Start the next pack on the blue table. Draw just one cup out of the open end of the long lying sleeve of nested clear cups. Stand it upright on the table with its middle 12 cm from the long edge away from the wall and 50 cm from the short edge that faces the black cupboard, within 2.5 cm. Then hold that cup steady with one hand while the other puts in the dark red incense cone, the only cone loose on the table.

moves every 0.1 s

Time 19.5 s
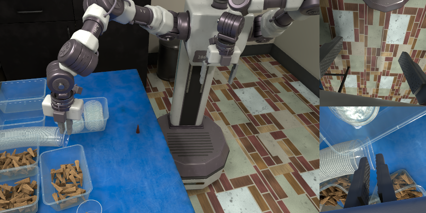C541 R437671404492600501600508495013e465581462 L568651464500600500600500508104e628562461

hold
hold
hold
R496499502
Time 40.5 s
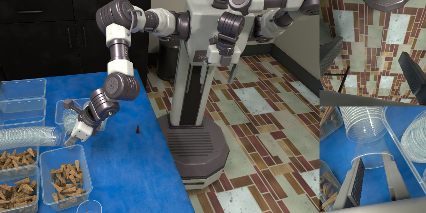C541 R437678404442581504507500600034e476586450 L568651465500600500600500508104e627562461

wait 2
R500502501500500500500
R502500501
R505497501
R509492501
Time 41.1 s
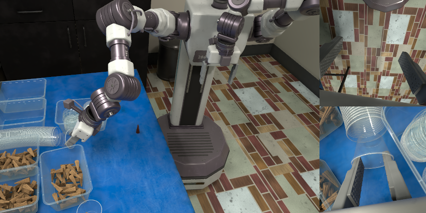C541 R437678404442581504507500600034e476586450 L568651464500600500600500508104e627562461

R511487500
R508489500
R504495501
hold
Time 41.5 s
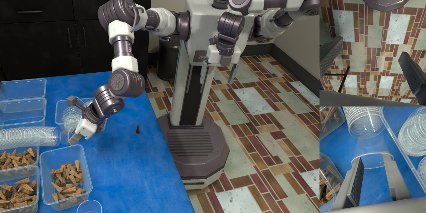C541 R440675404442581504507500600034e478583451 L568651464500600500600500508104e628562461

hold
R506497501500500497500 L496501498501497502484
R512493500499500493500 L492502494503494504500
R519490499498499489500 L486504489505490507500
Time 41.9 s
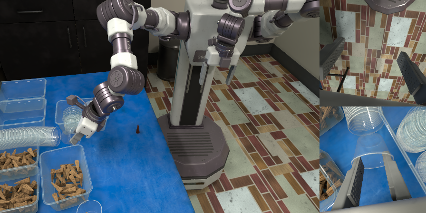C541 R443674404447585504507500600034e477582452 L566651463497600503599503514093e628563460

R524488498498499485500 L482505486506488509500
R528487499498499483500 L478506484506486510500
R529486498498499482500 L477506483506486510500
R529488499498499481500 L477506482507485511500
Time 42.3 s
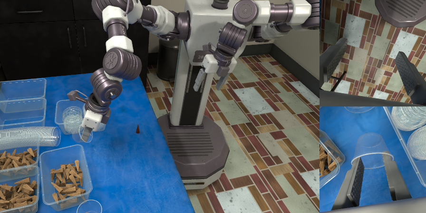C541 R453669403468595501505501600034e472578457 L557654455482598509593514533088e631571454

R529490498498499481500 L477505482507485511500
R530493498498499481500 L478505481507485511500
R530496498498499482500 L477505482506485511500
R530500498499499482500 L477505482506485511500
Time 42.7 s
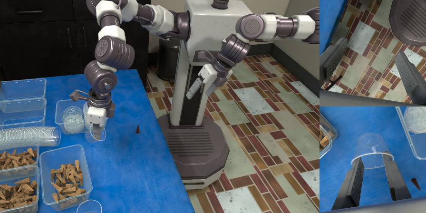C541 R465667402493600499504501600034e467578462 L548656447465593512581523553088e634581449

R530502498498499482500 L477505482506485511500
R529503498498499481500 L477504481507486511500
R529503498498499481500 L478504481507486510500
R529504497498499481500 L477504480507485510500
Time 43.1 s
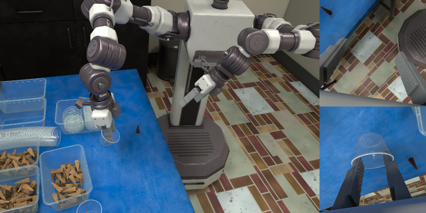C541 R476669401519598498503502600034e462582464 L539658439450586513565528570088e635591445

R529504498498499482500 L478504480506485511500
R530503498498499482500 L477504480507485511500
R530502498498499482500 L478504480507485511500
R529501498498499481500 L478504480507485511500
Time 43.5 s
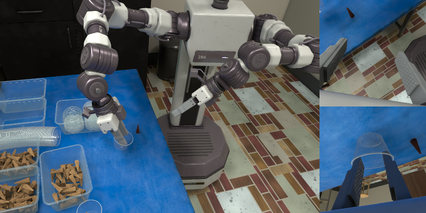C541 R488670400542591497502502600034e457588465 L530660430436576508545528585088e636602442

R527502498498499482500 L478504480506485511500
R524504498498499484500 L478503479506485511500
R520506499498500487500 L478503479506485510500
R512509500499500492500 L479503478507485510500
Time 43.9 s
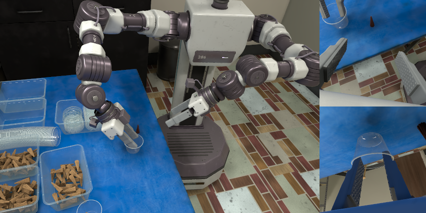C541 R497673399560580496502504600034e453596467 L521662421425566500522526594088e635612441

R505511501e500507497 L479503479507485511500
R501510501500500499500e502503496 L480504479506486511500
R501506501e502500497 L482503481506487510500
R501502501 L485502485505489508500
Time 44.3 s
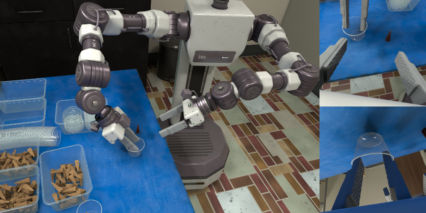C541 R497676399561579496502504600034e453598466 L513664413417555491501519598088e632623440

L490501490503492505500
L496500495501496503500
hold
hold
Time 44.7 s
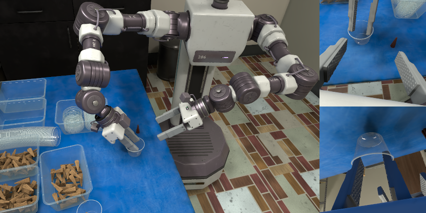C541 R497676399562579496502504600034e453597466 L511664410416552487495517598088e631626440

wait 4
L501498502
hold
hold
hold
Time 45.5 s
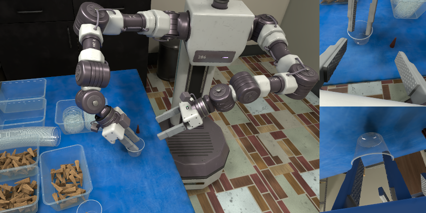C541 R497676399562579496502504600034e453597466 L511664411416552487496517598088e631626440

R500500501500500501490
R500498502
R498488502e504489500
R496477502500501500500 L500499501500500500495
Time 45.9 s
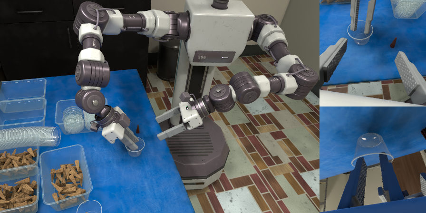C541 R497675399561579496502504600024e453596467 L511664410416552487496517598088e631626440

R495472505501504501500 L499499500501500501500
R496475508502508503500 L497501499501499502500
R499485511503513505500 L496502497502498502500
R502494513503517505500 L494503497502498503500
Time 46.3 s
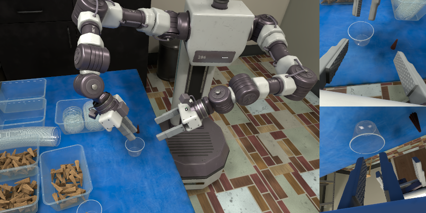C541 R495666401558581491512502599024e450591473 L510665410415551487494515599083e630628440

R503500515504519506500 L492503495502498504500
R503501515504519506500 L491505494503498505500
R504501515504518506500 L490504493504497506500
R504501516504519506500 L490505492504497506500
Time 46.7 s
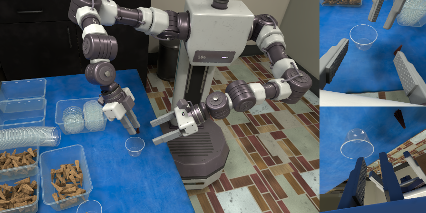C541 R495666407547586482537499593024e445592481 L507667407412546487490510599083e628633441

R503500516504519506500 L488505492504497506500
R503500516504519506500 L489505492503497506500
R503501516504518506500 L490504493503497506500
R503502517504518506500 L492503494503497505500
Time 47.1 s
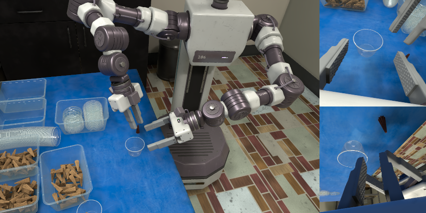C541 R496667413534591475560499580024e443592485 L502669403409539485486505599083e624638442

R501505518504518505500 L493503495503498504500
R500509519503517504500 L494502495502498504500
R499511517503514503500 L496502497501499503500
R499509513502510502500 L497501498501499502500
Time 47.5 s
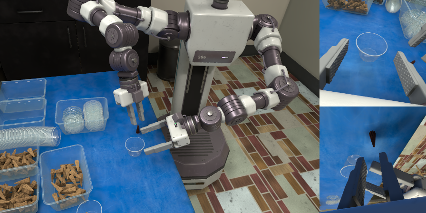C541 R496670420522593472577500564024e443591486 L499670401408535484483501599083e621642442

R500505507501506501500
hold
hold
hold
hold
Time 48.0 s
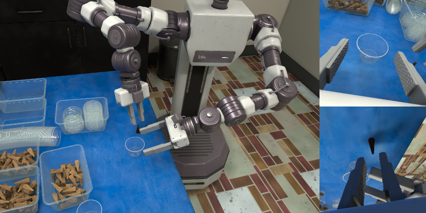C541 R496672421520594472580500560024e443591487 L499670400408535484483500599083e621642443

R501507502 L493502500
R501515502500500500496 L486505499500500500495
R501520502e499511494 L481507499
R501518501e499511494 L482506499
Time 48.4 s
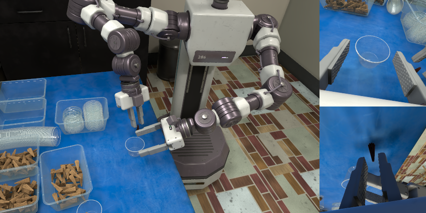C541 R496677422520594473580500560020e443593485 L494672400408535484483500599078e615642443

R501514501 L485504500
R501510501 L488503500
R501505501500500500500
R501501501 L498500501
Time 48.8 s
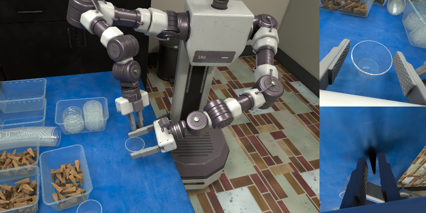C541 R496682422520594472580500560020e442596484 L489674399408535484483500599078e609643444

hold
R501499501500500500488 L501499501500500500487
hold
hold
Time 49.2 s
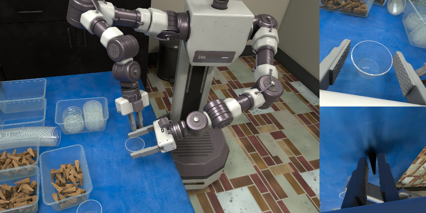C541 R496682422520594473580500560015e442596484 L489674399408535484483500599073e609643444

hold
hold
L501498501500500500497
R501498501
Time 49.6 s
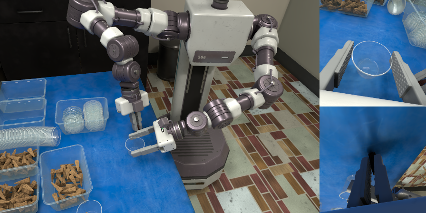C541 R496682422520594473580500560008e442596484 L489674399408535484483500599065e609643444

R501491501
R501483501
R501480501
R500482501
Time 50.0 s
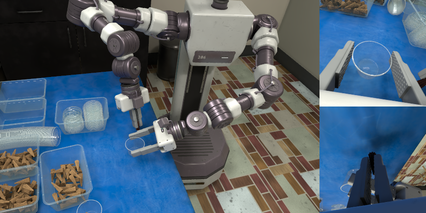C541 R496677422520594473580500560008e442594485 L489674399408535484483500599064e609642444

R501489501
hold
R501499501
hold
hold
